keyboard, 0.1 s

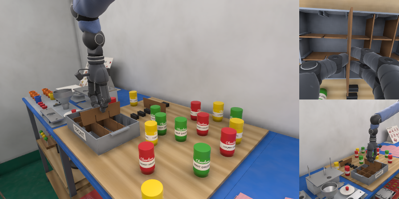R -210 252 688, -5 100 5, -66 -7 75, 0, tips 0 -11 176, 15 9 178, -15 10 178. Base. Camera 388, -2 32 95, 100 5 0

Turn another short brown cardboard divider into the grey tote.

> f10
